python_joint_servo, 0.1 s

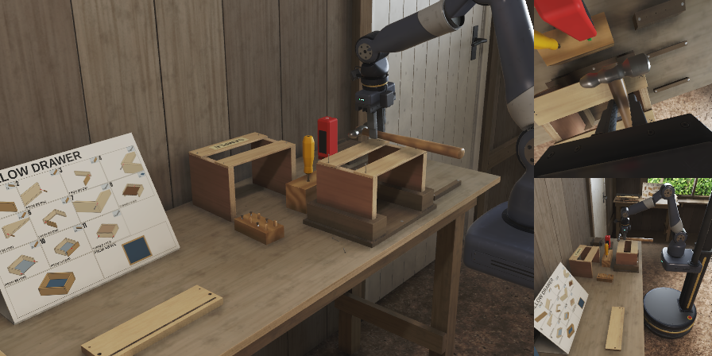R joints -1 30 85 -7 66 5, 508 -20 210, -1 -12 -99, -3 -99 12, 23. Torso joints 512. Base. Camera -401 1343 714, 65 -67 -36, -73 -68 -3
arm.servo_j([-0.013, 0.521, 1.476, -0.127, 1.155, 0.092])
arm.gripper.move(0.023)
torso.move(0.512)
base.move(0.000, 0.000, 0.000)

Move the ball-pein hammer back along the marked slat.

arm.servo_j([0.001, 0.522, 1.485, -0.132, 1.137, 0.083])
arm.gripper.move(0.000)
